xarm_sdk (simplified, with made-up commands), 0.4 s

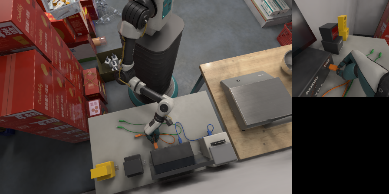R 370 -549 899, 50 -38 -78, -61 -79 -1, 0, tips 13 38 124, 16 55 127, 7 43 66, -10 41 58, -21 40 53. Base. Camera 413 -649 1844, -23 29 -93, 82 58 -3
arm.set_servo_cartesian([370.0, -549.4, 898.7, -179.6, -39.1, -37.8])
arm.set_gripper_position(0)
arm.move_thumb(13.4, 38.4, 124.3)
arm.move_index(15.9, 55.2, 126.6)
arm.move_middle(6.5, 43.3, 65.7)
arm.move_ring(-9.6, 41.2, 58.1)
arm.move_little(-20.9, 40.3, 52.8)
base.move(0.0, 0.0, 0.0)

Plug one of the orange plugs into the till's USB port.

arm.set_servo_cartesian([378.0, -551.4, 901.4, -179.5, -39.4, -37.5])
arm.move_thumb(18.4, 69.5, 109.4)
arm.move_index(23.0, 20.6, 108.5)
arm.move_middle(6.2, 44.3, 64.2)
arm.move_ring(-9.7, 41.8, 56.8)
arm.move_little(-21.4, 41.8, 51.4)
base.move(0.1, -0.1, 0.0)
